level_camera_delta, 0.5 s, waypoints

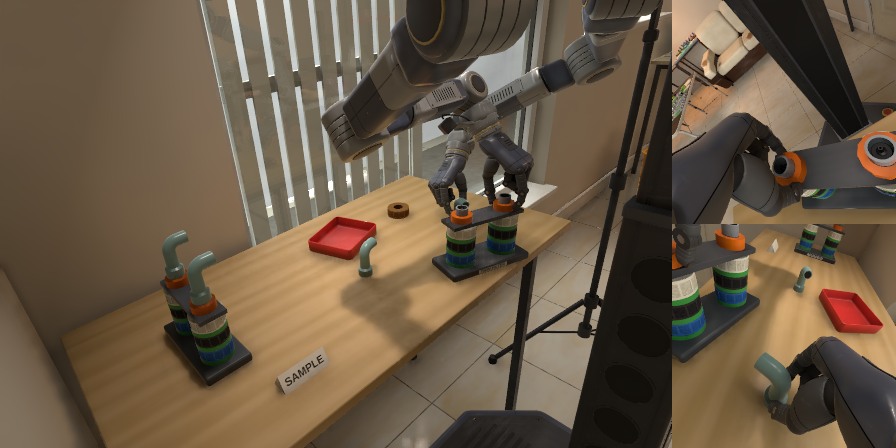R 258 505 977, 19 93 -31, -86 0 -52, 9, tips 15 30 124, 16 62 126, 7 45 63, -10 42 57, -21 41 52. L 312 403 808, 0 100 1, -67 0 74, 21, tips 17 -22 124, 14 -71 125, 7 -45 63, -10 -42 56, -22 -42 51. Base. Camera 534, -4 46 89, 100 9 0

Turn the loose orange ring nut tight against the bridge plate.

R500500500501500500491t501508498i501492498m500500500r501499500l500500500 L500506500500538500486t500469490i505529490m500500500r500498499l500500500 B500500500
